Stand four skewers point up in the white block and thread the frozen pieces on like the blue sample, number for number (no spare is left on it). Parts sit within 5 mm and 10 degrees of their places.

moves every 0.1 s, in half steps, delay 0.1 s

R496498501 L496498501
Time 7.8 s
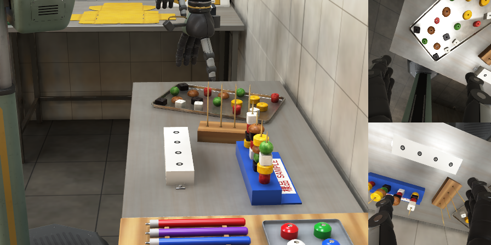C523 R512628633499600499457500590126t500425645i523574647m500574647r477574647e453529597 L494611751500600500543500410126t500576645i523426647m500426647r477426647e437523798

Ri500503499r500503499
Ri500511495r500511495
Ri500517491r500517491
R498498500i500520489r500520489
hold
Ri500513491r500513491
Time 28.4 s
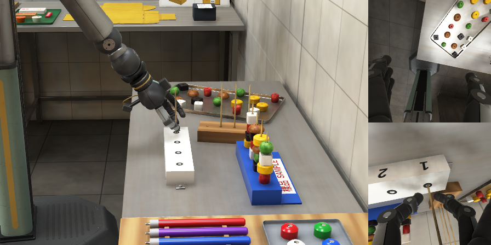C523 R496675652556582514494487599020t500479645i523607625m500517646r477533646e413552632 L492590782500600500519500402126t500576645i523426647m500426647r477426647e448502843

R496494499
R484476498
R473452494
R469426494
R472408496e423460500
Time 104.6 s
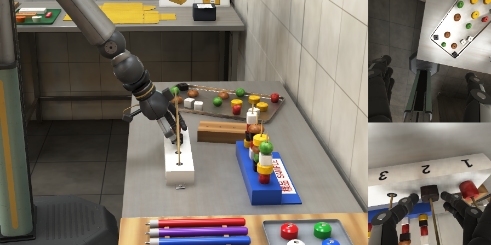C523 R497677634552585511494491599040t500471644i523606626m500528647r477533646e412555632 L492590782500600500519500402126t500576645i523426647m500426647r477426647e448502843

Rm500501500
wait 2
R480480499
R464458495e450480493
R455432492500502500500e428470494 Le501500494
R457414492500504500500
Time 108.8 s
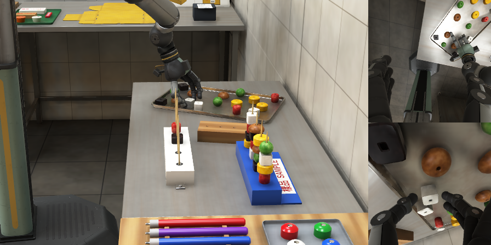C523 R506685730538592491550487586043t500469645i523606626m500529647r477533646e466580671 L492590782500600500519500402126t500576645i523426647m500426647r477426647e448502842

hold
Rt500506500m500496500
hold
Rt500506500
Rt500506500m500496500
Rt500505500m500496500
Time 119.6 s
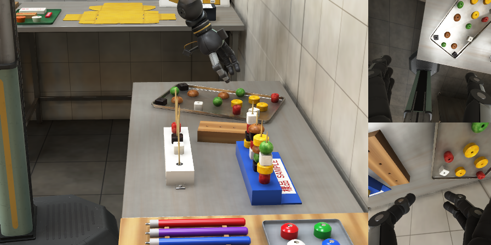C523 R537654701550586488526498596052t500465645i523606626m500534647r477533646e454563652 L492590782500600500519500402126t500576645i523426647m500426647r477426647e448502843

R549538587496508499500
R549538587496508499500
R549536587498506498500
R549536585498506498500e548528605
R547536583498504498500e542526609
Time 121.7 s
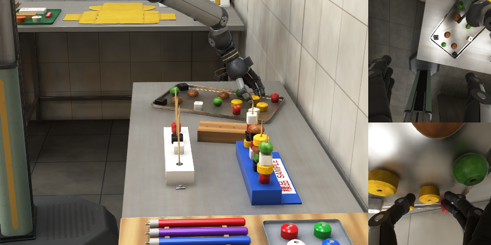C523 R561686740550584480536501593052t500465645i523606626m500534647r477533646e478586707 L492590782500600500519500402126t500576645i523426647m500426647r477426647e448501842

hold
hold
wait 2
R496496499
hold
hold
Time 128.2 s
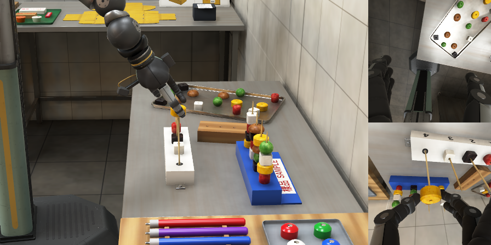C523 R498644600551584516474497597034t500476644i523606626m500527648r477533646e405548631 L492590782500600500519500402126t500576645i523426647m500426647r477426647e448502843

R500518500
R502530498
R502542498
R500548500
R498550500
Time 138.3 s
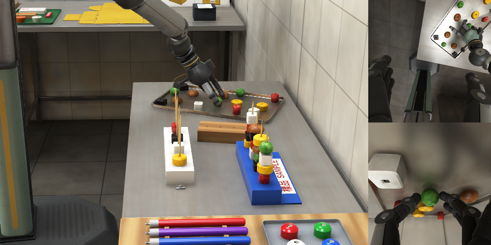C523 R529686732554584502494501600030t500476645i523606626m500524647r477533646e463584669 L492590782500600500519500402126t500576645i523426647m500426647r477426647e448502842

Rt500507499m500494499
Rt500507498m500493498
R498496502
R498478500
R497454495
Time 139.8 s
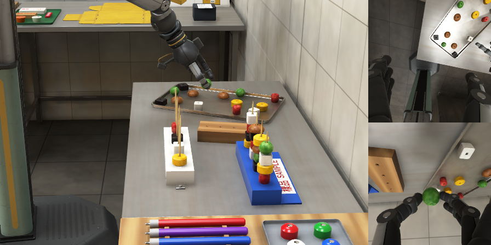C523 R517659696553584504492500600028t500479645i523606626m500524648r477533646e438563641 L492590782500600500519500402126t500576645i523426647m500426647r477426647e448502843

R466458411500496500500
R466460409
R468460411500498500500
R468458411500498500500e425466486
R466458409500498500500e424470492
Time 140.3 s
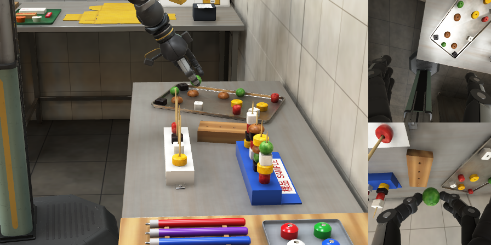C523 R509648671553585506490500599028t500479645i523606626m500524648r477533646e415550633 L492590782500600500519500402126t500576645i523426647m500426647r477426647e448502843

R466460409500498500500e434478495
R466464407e439474500
R468468409500498500500e451478501
R467480415
R474488424
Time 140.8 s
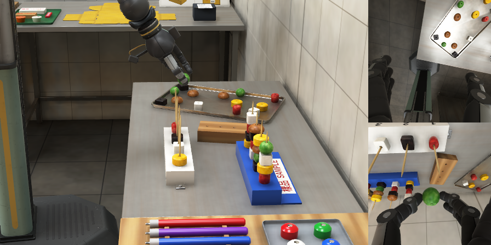C523 R500638643553585507488499599028t500479645i523606626m500524648r477533646e394542632 L492590782500600500519500402126t500576645i523426647m500426647r477426647e448501843

R479508447
R488518472
R493514489
hold
R497498504
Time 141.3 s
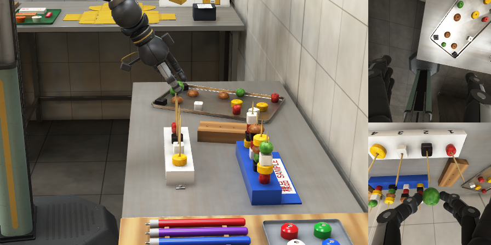C523 R497641635553585507488499599028t500479645i523606626m500524648r477533646e393541632 L492590782500600500519500402126t500576645i523426647m500426647r477426647e448501843

hold
hold
hold
R498504500502500500500
R498510500
R498512500502500500500
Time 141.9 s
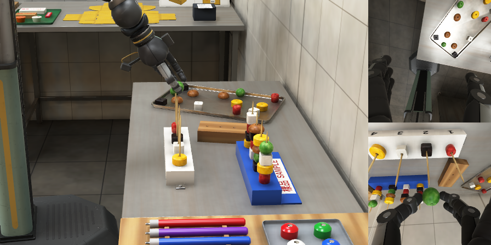C523 R497642635552585508488499599028t500479645i523606626m500524648r477533646e393541632 L492590782500600500519500402126t500576645i523426647m500426647r477426647e448501843

R498510500
R496510501
R496510501
R498510502
R498516502
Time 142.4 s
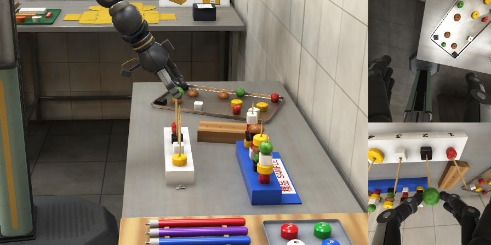C523 R497645634552585508488498599028t500479645i523606626m500524648r477533646e395542632 L492590782500600500519500402126t500576645i523426647m500426647r477426647e448501843

R498532500
R498544498
R498550498500500498500
R498550502
R497550504
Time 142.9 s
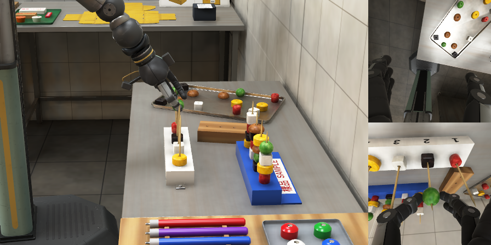C523 R497655634552585509488497599028t500479645i523606626m500524648r477533646e400545631 L492590782500600500519500402126t500576645i523426647m500426647r477426647e448501843

R498550502
R498550502
R496548501
R496534501
R498516502
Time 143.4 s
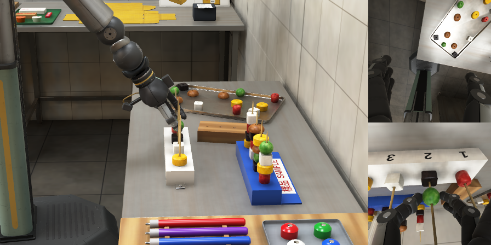C523 R497670634553585509488497599028t500479645i523606626m500524648r477533646e410549632 L492590782500600500519500402126t500576645i523426647m500426647r477426647e448501843

hold
hold
hold
hold
Rt500493500m500505500
hold
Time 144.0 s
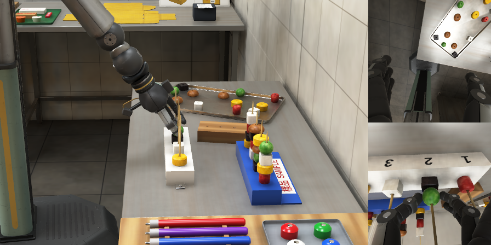C523 R497672634553585509488497599028t500479645i523606626m500525648r477533646e411550632 L492590782500600500519500402126t500576645i523426647m500426647r477426647e448501843

Rm500505500
Rt500493500m500505500
Rt500492500
Rt500492500m500504499
Rt500493500m500503499
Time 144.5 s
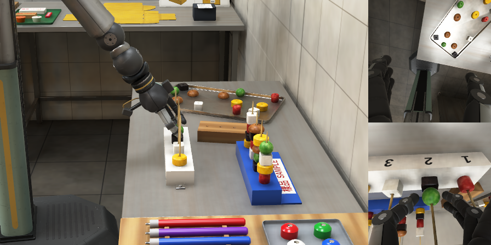C523 R497672634553585509488497599042t500471645i523606626m500531648r477533646e411550632 L492590782500600500519500402126t500576645i523426647m500426647r477426647e448501843

hold
hold
R484476498m500501500
R472450496
R468422496500498500500e430468496
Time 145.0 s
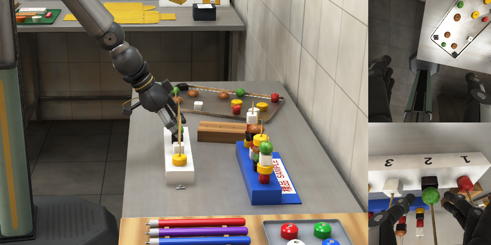C523 R496670634553585509488497599052t500465644i523606626m500534647r477533646e409549632 L492590782500600500519500402126t500576645i523426647m500426647r477426647e448501843

R474404498500494500500t500501500
R486400502500492500500
R500408512500492500500
R518424533500490500500
R531446555500490500500
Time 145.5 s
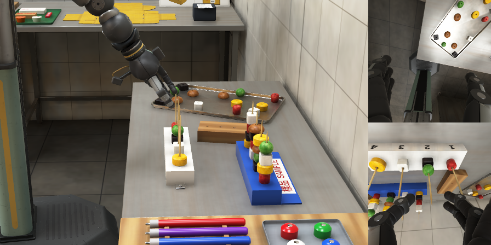C523 R492645635552584511482498598051t500465644i523606626m500534647r477533646e392539632 L492590782500600500519500402126t500576645i523426647m500426647r477426647e448501843

R542472574500488500500
R549490587498486500500
R550504594498486500500
R550512594500484500500
R550520592500484498500
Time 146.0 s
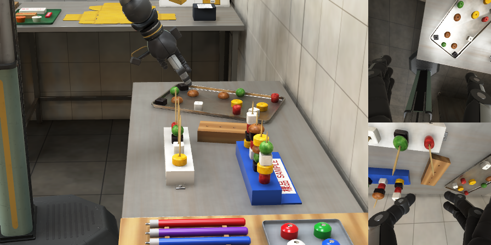C523 R504641656550585517470499595051t500465645i523606626m500534647r477533646e404544632 L492590782500600500519500402126t500576645i523426647m500426647r477426647e448501843

R548528589500484498500
R547532587500484500500
R546534589498482500500
R547536585498484500500
R547536587500484500500
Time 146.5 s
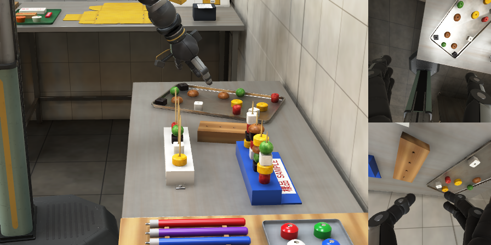C523 R517649678548585524457499590051t500465645i523606626m500534647r477533646e421552634 L492590782500600500519500402126t500576645i523426647m500426647r477426647e448501843

R547536587500484498500e582538533
R547536585498486498500
R549534587498486498500
R545538587498486500500
R547536585500488500500
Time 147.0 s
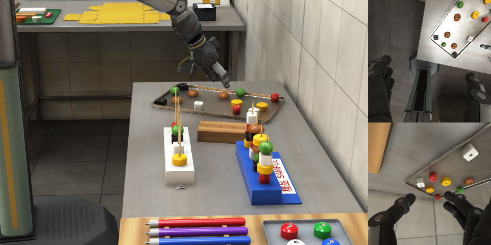C523 R530660702544584530444500583051t500465645i523606626m500534647r477533646e442563644 L492590782500600500519500402126t500576645i523426647m500426647r477426647e448501843

R547536585500490500500
R543536581498492498500
R538534574498494498500
R529532556
R519528539
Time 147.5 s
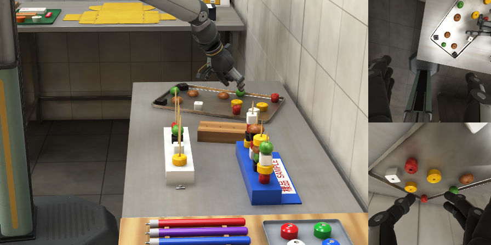C523 R543671724541585533437500577051t500465645i523606626m500534647r477533646e459573659 L492590782500600500519500402126t500576645i523426647m500426647r477426647e448501843

R508516517
hold
R496498501
hold
hold
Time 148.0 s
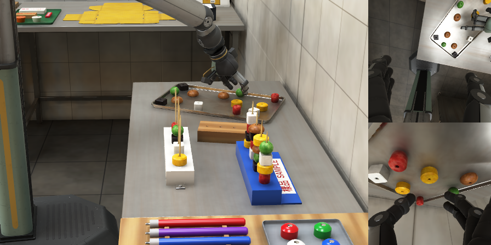C523 R546675729542585533437501577051t500465645i523606626m500534647r477533646e463576665 L492590782500600500519500402126t500576645i523426647m500426647r477426647e448501843

hold
R498524502
R496550501
R496554499
R498540502e509518523
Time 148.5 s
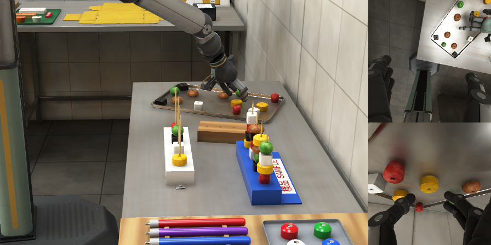C523 R545682729541585533437501577051t500465645i523606626m500534647r477533646e463579667 L492590782500600500519500402126t500576645i523426647m500426647r477426647e448501843

R498522502
hold
hold
hold
Rt500507500m500495500
hold
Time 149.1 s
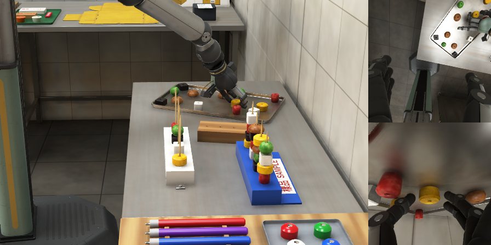C523 R545687729542584534437501577051t500465645i523606626m500534647r477533646e464581669 L492590782500600500519500402126t500576645i523426647m500426647r477426647e448501843

Rt500507500
Rt500506500m500495500
Rm500495500
Rm500495500
hold
Rt500503499m500495499
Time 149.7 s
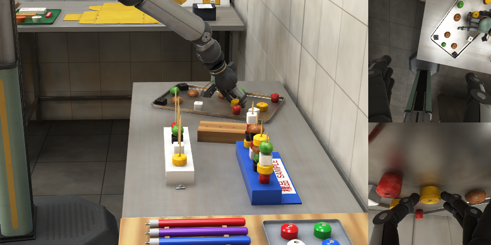C523 R545686729542585534437501577036t500473645i523606626m500527647r477533646e464581669 L492590782500600500519500402126t500576645i523426647m500426647r477426647e448501843

Rt500505499m500494499
Rt500506498
Rt500507498m500493498
Rt500508498
R496494501
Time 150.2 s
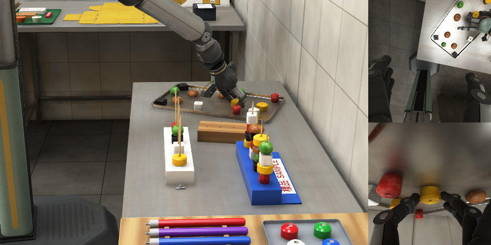C523 R545686729542585534437501577034t500475644i523606626m500526647r477533646e464581669 L492590782500600500519500402126t500576645i523426647m500426647r477426647e448501843

R496476499
R496454497
R486434482502504500500
R471428464502508500500
R458434442500512500500
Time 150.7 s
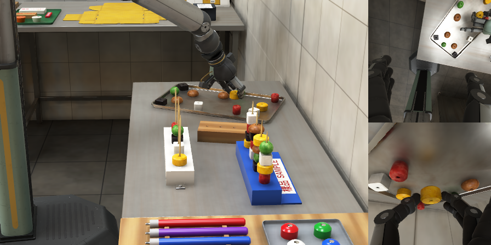C523 R544676726542584533438500579033t500476644i523606626m500527647r477533646e462577664 L492590782500600500519500402126t500576645i523426647m500426647r477426647e448501843

R449444430500516500500
R444452422500520500500
R442458419500522500500
R444460422500524500500
R444460422500526500500
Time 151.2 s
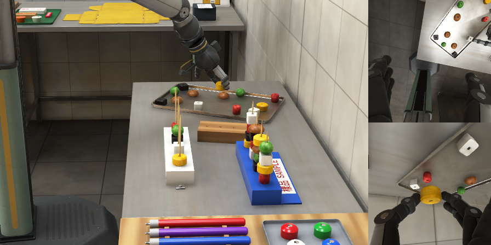C523 R530663705548584525453500588033t500476644i523606626m500527647r477533646e446566647 L492590782500600500519500402126t500576645i523426647m500426647r477426647e448501843

R444460424500526500500
R444460422500526500500
R444460422500528500500
R444460422500528500500
R446460424500524500500
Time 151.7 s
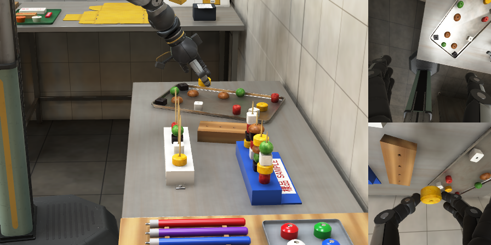C523 R515652683553584512477500597033t500476644i523606626m500527647r477533646e426555636 L492590782500600500519500402126t500576645i523426647m500426647r477426647e448501843

R444458420500524500500
R444458420500522500500e421466487
R444462422500520500500e424470494
R451466431500516498500
R456476439500510500500
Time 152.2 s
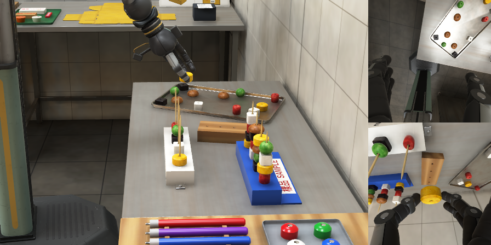C523 R501642661554584501498500600033t500476644i523606626m500527647r477533646e404544632 L492590782500600500519500402126t500576645i523426647m500426647r477426647e448501843

R470490455500506500500
R481504473
R489506488
R496500497498500500500
R498498502
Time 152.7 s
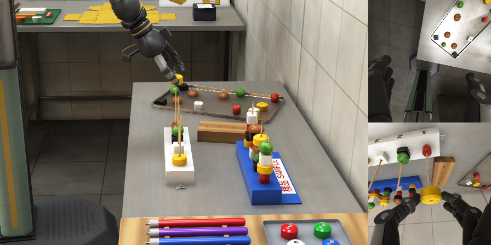C523 R496641652554584499502500600033t500476644i523606626m500527647r477533646e395539632 L492590782500600500519500402126t500576645i523426647m500426647r477426647e448501843

hold
hold
hold
R498504500502500500500
R496512499504500503500
R496514499
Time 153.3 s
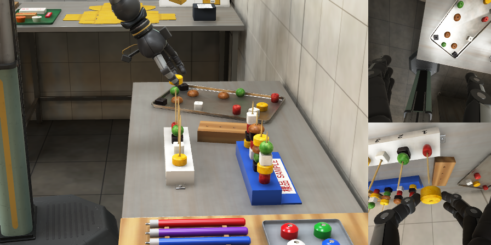C523 R495642652554584499502500600033t500476644i523606626m500527647r477533646e396540632 L492590782500600500519500402126t500576645i523426647m500426647r477426647e448501843

R498512500
R498510502
R498510502
R498512502
R498516500
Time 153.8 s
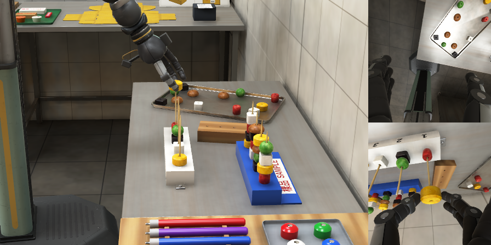C523 R495645652553585500502499600033t500476644i523606626m500527647r477533646e398541632 L492590782500600500519500402126t500576645i523426647m500426647r477426647e448501843

R498528498
R500540500
R500546502
R498548500
R498546502
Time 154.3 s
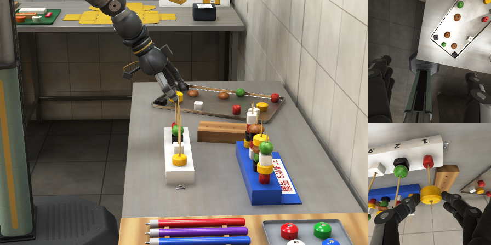C523 R496655652553585500501499600033t500476644i523606626m500527647r477533646e403543632 L492590782500600500519500402126t500576645i523426647m500426647r477426647e448501843

R498544502
R496546501
R498544502
R500530502
R498514502
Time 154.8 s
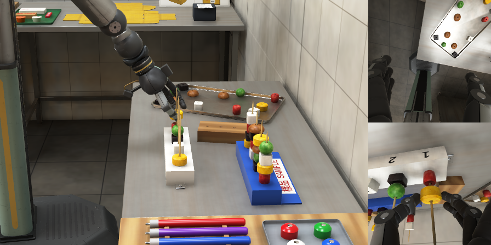C523 R496669652553585500501499600033t500476644i523606626m500527647r477533646e412549632 L492590782500600500519500402126t500576645i523426647m500426647r477426647e448501843

R498502502
hold
hold
R498498502
R498498502t500493500m500504500
Rm500505500
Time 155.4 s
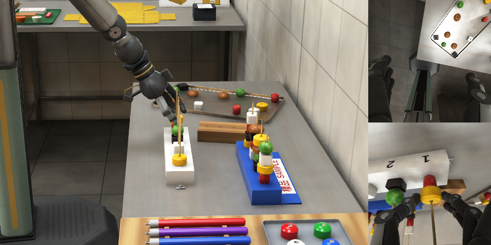C523 R496670652553585500501499600033t500476644i523606626m500527647r477533646e412550632 L492590782500600500519500402126t500576645i523426647m500426647r477426647e448501843

Rt500493500
Rt500493500
Rt500496501m500501500
Rt500498501
Rm500499500
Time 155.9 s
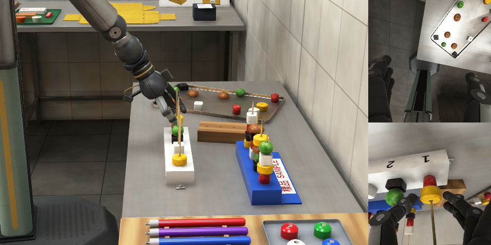C523 R496670652553585500501499600047t500467645i523606626m500532647r477533646e412550632 L492590782500600500519500402126t500576645i523426647m500426647r477426647e448501843

hold
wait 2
R486476502
R472452500
R468424500e436464495
R472410500500498500500
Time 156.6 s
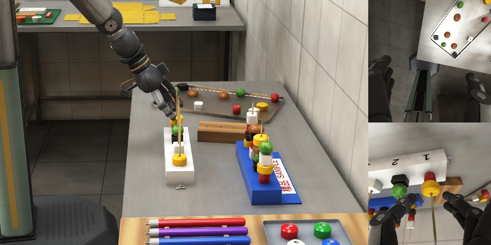C523 R492664651553585500502499600046t500467645i523606626m500531647r477533646e408546632 L492590782500600500519500402126t500576645i523426647m500426647r477426647e448501843

R487408504
R500418512500496500500
R524432530500496500500
R542450548500496500500
R556472566500494500500
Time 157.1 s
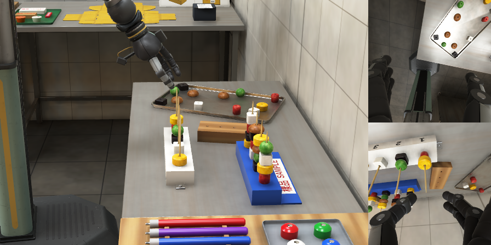C523 R495641657554584502498499600046t500467645i523606626m500531647r477533646e397539632 L492590782500600500519500402126t500576645i523426647m500426647r477426647e449501843

R564486575500494500500
R566494580500494500500
R568498580498494500500
R566508580498494500500
R564520579500494500500
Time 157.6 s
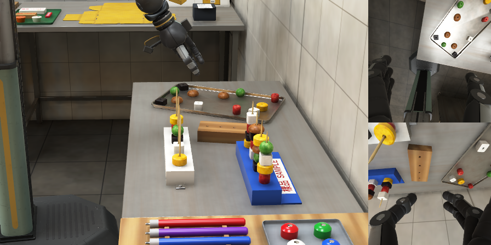C523 R511640676553584504493500600046t500467645i523606626m500531647r477533646e414547632 L492590782500600500519500402126t500576645i523426647m500426647r477426647e449501843

R561532573500494500500
R561542571498494498500
R556552566498494498500
R550560561500494500500
R550564561500496500500
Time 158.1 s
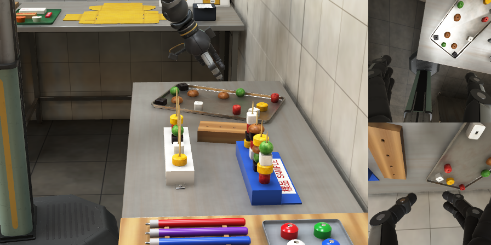C523 R528652695553584507487500599046t500467645i523606626m500531647r477533646e437559641 L492590782500600500519500402126t500576645i523426647m500426647r477426647e448501843

R550564561500496498500
R548562561500496498500
R543560554
R533552543498498500500
R520544529
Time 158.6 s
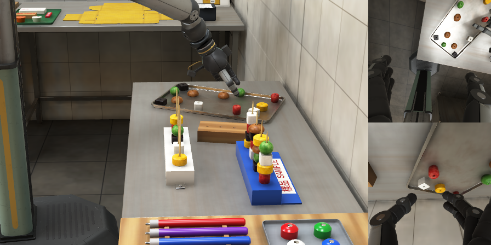C523 R542671711553585508484501599046t500467645i523606626m500531647r477533646e456574657 L492590782500600500519500402126t500576645i523426647m500426647r477426647e448500843

R510522514
hold
hold
hold
R497524504e503524506 Le497510495
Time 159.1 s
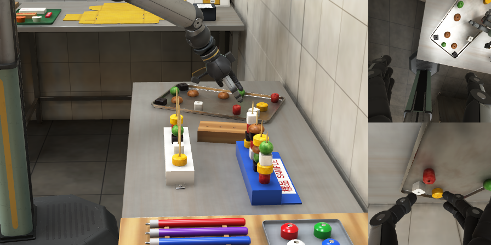C523 R544674713553584508484501599046t500467645i523606626m500531647r477533646e457577659 L492590782500600500519500402126t500576645i523426647m500426647r477426647e448500843

R497550504e504536515
R498554502e505530519
R500538500
R496522501
hold
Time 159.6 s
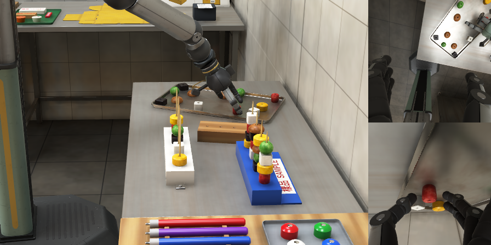C523 R544686713553585508484501599046t500467645i523606626m500531647r477533646e458583663 L492590782500600500519500402126t500576645i523426647m500426647r477426647e448501843

hold
hold
Rt500508500m500495500
Rt500507500
Rt500507500
Rt500507500m500496500
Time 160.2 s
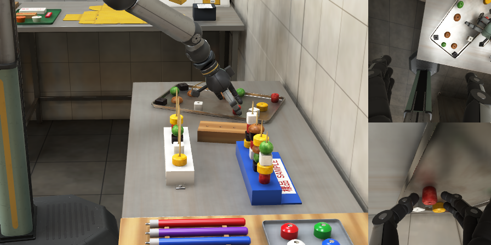C523 R544686713553584508484501599037t500472645i523606626m500527647r477533646e458583663 L492590782500600500519500402126t500576645i523426647m500426647r477426647e448501843

Rt500506500m500496500
Rm500496500
Rm500495500
hold
hold
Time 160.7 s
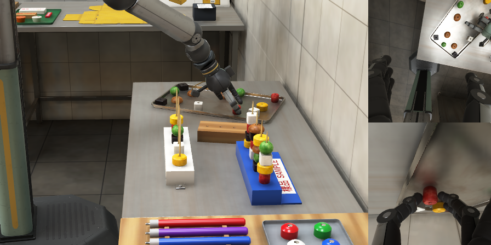C523 R544686713553584508484501599025t500478645i523606626m500521647r477533646e458583663 L492590782500600500519500402126t500576645i523426647m500426647r477426647e448501843

Rm500497500
Rt500501499m500496499
Rm500495499
Rt500502498m500495498
hold
R498488502t500503498
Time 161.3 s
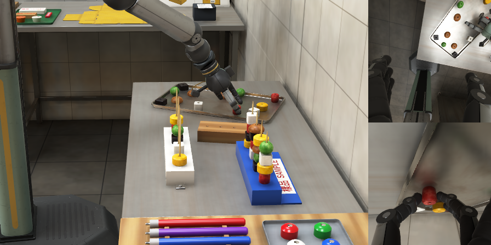C523 R544686713553584508484501599023t500478645i523606626m500519647r477533646e458583663 L492590782500600500519500402126t500576645i523426647m500426647r477426647e448501843

R496466499t500504499m500498499
R491446491
R484432470
R473430448
R463436428
